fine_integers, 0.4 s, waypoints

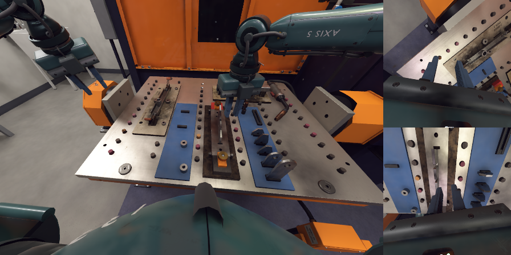R 450 -94 121, 0 0 -100, 25 -97 0, 20. L 457 341 186, 27 0 -96, 63 -76 18, 38. Base. Head 5 45. Camera 110 7 381, 70 6 -71, 9 -100 0
45006,-9377,12084,31143,3907,57,1987,45712,34149,18641,28314,10459,3850,3784,0,0,0,875,7849

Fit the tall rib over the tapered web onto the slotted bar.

43785,-14214,10845,29411,11014,-7,1987,45711,34145,18653,28390,10413,3789,3784,-42,-14,3,850,7841
